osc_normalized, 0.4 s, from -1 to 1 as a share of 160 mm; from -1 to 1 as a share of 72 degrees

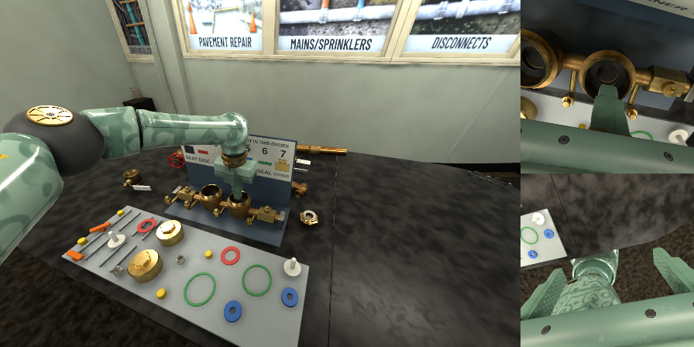R 339 -285 407, 0 -1 -100, -25 -97 0, 110. L 630 119 112, 0 1 -100, -22 -98 -1, 0. Base. Head 6 36. Camera 217 8 499, 80 8 -59, 10 -100 0

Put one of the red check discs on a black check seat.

[0.000, 0.000, 0.000, 0.000, 0.000, 0.000, -1.00, -0.516, -0.005, 0.112, 0.000, 0.000, 0.000, 0.96, 0.000, 0.000, 0.000, 0.000, 0.000]
